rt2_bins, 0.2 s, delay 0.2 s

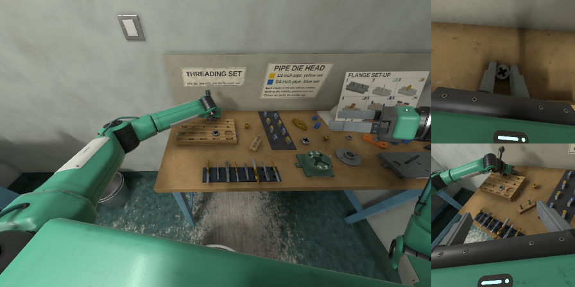R 493 -269 1170, 49 77 -41, 77 -60 -22, 110. L 832 141 880, 63 1 -78, 3 -100 1, 23. Base. Head 9 47. Camera 134 11 1411, 67 11 -73, 16 -99 0

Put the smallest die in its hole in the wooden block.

0 128 128 128 128 128 128 0 112 135 153 128 128 126 255 128 128 128 128 128
